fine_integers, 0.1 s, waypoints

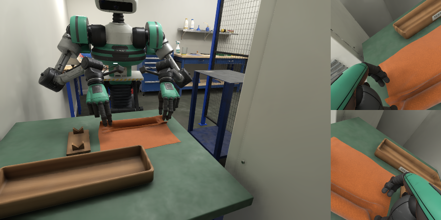R 537 -81 913, 2 11 -99, 100 6 2, 48, tips 15 15 125, 23 78 126, 6 78 125, -10 41 64, -22 39 58. L 524 147 912, 5 -11 -99, -100 -7 -4, 48, tips 15 -15 125, 23 -79 125, 6 -78 125, -10 -41 65, -21 -39 59. Base. Camera 1201 -55 1215, -89 28 -37, 28 96 5
53729,-8078,91348,-21014,-22404,-1450,4797,1493,1508,12471,2343,7787,12586,621,7823,12543,-1014,4112,6445,-2190,3947,5796,52370,14713,91240,22561,-21132,1644,4802,1531,-1545,12455,2328,-7873,12505,632,-7820,12541,-974,-4102,6488,-2140,-3900,5936,0,0,0

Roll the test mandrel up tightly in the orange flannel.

55374,-9594,94348,-21025,-22414,-1520,4861,1450,1482,12453,2424,7710,12582,590,7863,12536,-1013,4011,6602,-2129,3951,5904,51816,12791,93240,23076,-21627,2379,4874,1544,-1486,12428,2325,-7883,12502,624,-7971,12570,-975,-4002,6583,-2074,-3907,5846,5,-2,-1
